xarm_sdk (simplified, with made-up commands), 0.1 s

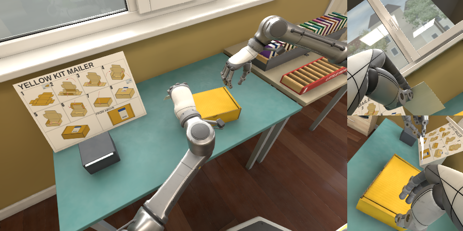R 668 -88 144, -3 1 -100, 9 100 0, 29, tips 15 28 134, 25 73 135, 7 74 136, -12 74 131. L 643 179 199, 82 1 -57, -57 -1 -82, 0, tips 18 -44 133, 18 -55 135, 7 -48 68, -11 -47 60. Base. Camera 157 329 649, 64 -17 -75, -32 -94 -7
right.set_servo_cartesian([667.8, -88.3, 144.0, 179.8, -1.9, 174.9])
right.set_gripper_position(241)
right.move_thumb(14.9, 28.0, 133.9)
right.move_index(25.0, 73.4, 135.2)
right.move_middle(6.6, 73.7, 135.7)
right.move_ring(-11.6, 74.2, 131.2)
left.set_servo_cartesian([642.9, 179.0, 199.5, -125.0, -0.2, -88.9])
left.set_gripper_position(0)
left.move_thumb(17.5, -43.6, 132.9)
left.move_index(18.0, -55.1, 134.9)
left.move_middle(6.7, -48.4, 67.9)
left.move_ring(-11.1, -47.1, 60.1)
base.move(0.0, 0.0, 0.0)

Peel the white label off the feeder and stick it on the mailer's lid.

right.set_servo_cartesian([667.8, -88.4, 144.0, 179.8, -1.9, 174.9])
right.set_gripper_position(242)
right.move_thumb(14.7, 27.8, 133.9)
right.move_index(24.5, 73.3, 135.8)
right.move_middle(6.6, 73.7, 136.0)
right.move_ring(-11.6, 74.1, 131.2)
left.set_servo_cartesian([645.9, 123.5, 197.4, -125.0, -0.2, -90.4])
left.move_thumb(17.5, -54.6, 128.9)
left.move_index(20.5, -42.8, 129.8)
left.move_middle(6.6, -48.1, 67.7)
